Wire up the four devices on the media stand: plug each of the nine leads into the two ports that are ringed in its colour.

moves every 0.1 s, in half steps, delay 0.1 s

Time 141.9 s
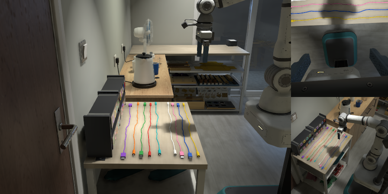C521 R563567545500600500499500600110e654487539

hold
B504500500
B514500500
B525500500
B533500500
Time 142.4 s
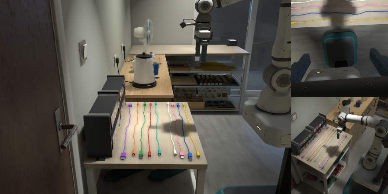C521 R559566545499600500499500600110e651487539

B536500500
B532500500
B522500500
hold
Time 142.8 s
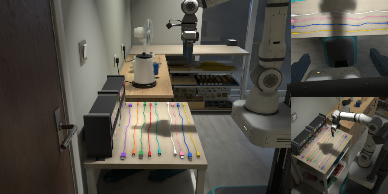C521 R544567545500600500499500600110e637487539

hold
hold
hold
hold
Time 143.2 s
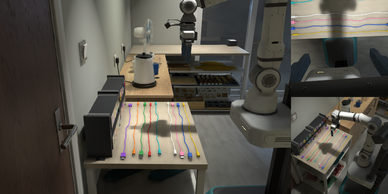C521 R543567545500600500499500600110e634487539

hold
R476498503500500508460
R448498507500502518460
R423498511499504528460
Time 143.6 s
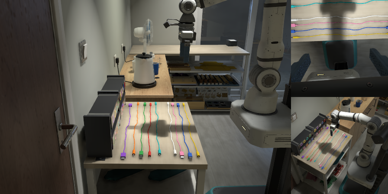C521 R540566545495600500499500600110e634487539

R409498512500504535460
R402498514502504537460
R404496513500504535460
R423496511500502530460
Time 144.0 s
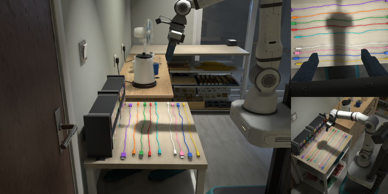C521 R521566548472596501502500600074e629488539

R447498508500502521460
R472498504501502511463
hold
hold
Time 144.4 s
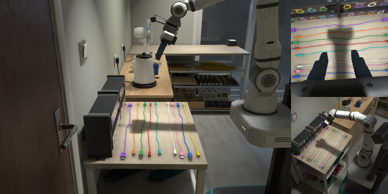C521 R511566550460592501504500600038e624488540

hold
hold
R500506500
R500516500e501516499
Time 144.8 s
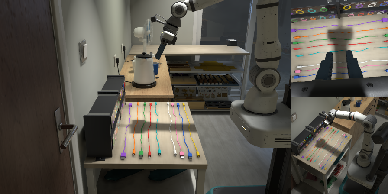C521 R511566549460591502504500600024e624488540

R500526500e503530500
R501536499e503540500
R500544500e500542500
R500554500e497544500
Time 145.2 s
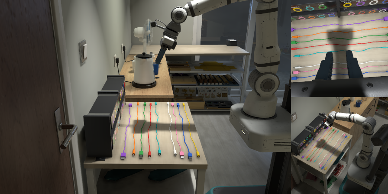C521 R511572549460591502504500600024e624493540

R500552500e499542501
R500544500e500542500
R500540500e503542500
R500540500e503542500
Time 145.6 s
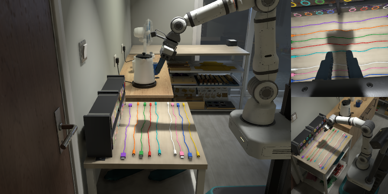C521 R511583549460591502504500600024e624503540

R500542500e503542500
R500542500e500542500
R500540500e500542500
R500540500e503542500
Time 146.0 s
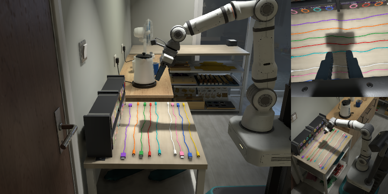C521 R511592549460591502504500600024e624512540

R500542500e503542500
R500542500e503542500
R500540500e503542500
R500542500e503542500
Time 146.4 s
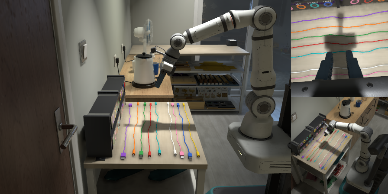C521 R511601549460591502504500600024e624521540

R500542500e503542500
R500542500e503542500
R500542500e500542500
R500540500e503542500
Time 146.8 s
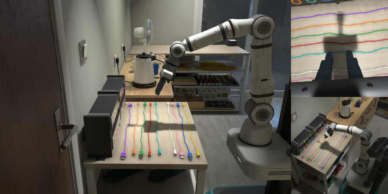C521 R511610549460591502504500600024e624530540

R500532500e506542500
R500520500e506532500
R500510500e503516500
R500502500
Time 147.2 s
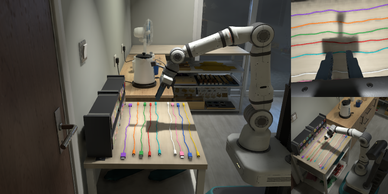C521 R511616549460591502504500600024e624539540

hold
hold
R500502500
R499502501500500500497
R495502514501506501500
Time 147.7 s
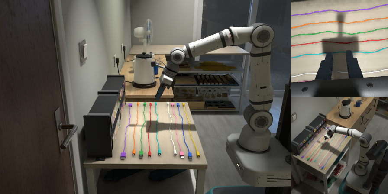C521 R511617549460591502504500600024e624539540

R489502533500516503500
R481502553500526503500
R477504568500534503500
R474506574501538501500
